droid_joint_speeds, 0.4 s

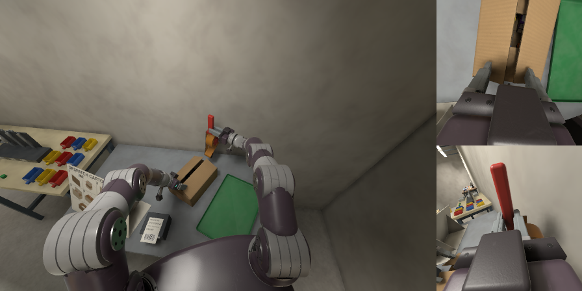R joints 15 68 33 34 -64 -67 41, 724 -177 332, 76 65 0, 65 -76 -4, 22. L joints -6 36 68 46 64 20 -102, 531 68 149, 30 -34 -89, -76 -65 0, 74. Torso joints 866. Base. Camera 21 -22 962, 66 -18 -73, -26 -97 0

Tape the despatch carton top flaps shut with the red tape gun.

[0.00, 0.01, -0.01, -0.01, 0.00, 0.00, 0.01, 0.87, 0.00, 0.25, 0.01, -0.23, 0.07, -0.01, -0.07, 0.20, -0.001, 0.000, 0.000, 0.000]
